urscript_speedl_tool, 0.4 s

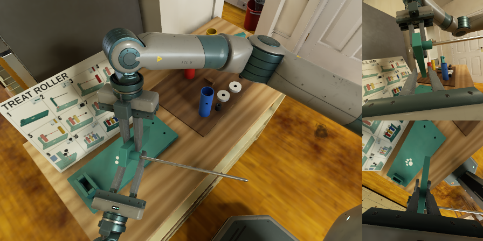R -129 518 255, -8 95 -31, 97 1 -22, 19. L -130 575 253, 22 -13 97, 98 1 -22, 35. Base. Camera 1623, 0 84 54, 100 0 0

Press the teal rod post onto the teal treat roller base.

speedl(in_tool([0.000, 0.000, 0.000, 0.00, 0.00, 0.00]), a=5) # right
rq_move(255) # right
speedl(in_tool([0.022, -0.001, 0.087, 0.00, 0.00, 0.00]), a=5) # left
rq_move(184) # left
set_base([0.000, 0.000, 0.000])
